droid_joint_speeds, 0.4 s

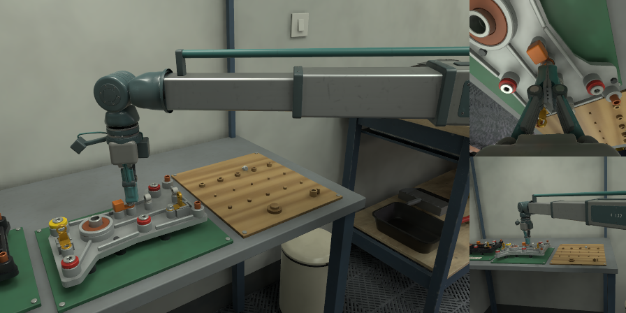R joints 41 89 214 214 0 -89 165, 719 -584 79, 1 0 -100, -45 -89 -1, 0. Torso joints 657. Base. Camera 916 139 464, -50 -78 -38, -84 55 -1

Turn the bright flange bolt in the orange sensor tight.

[0.00, 0.02, -0.002, -0.002, 0.00, -0.01, -0.79, 1.00, 0.000, 0.000, 0.000, 0.000]
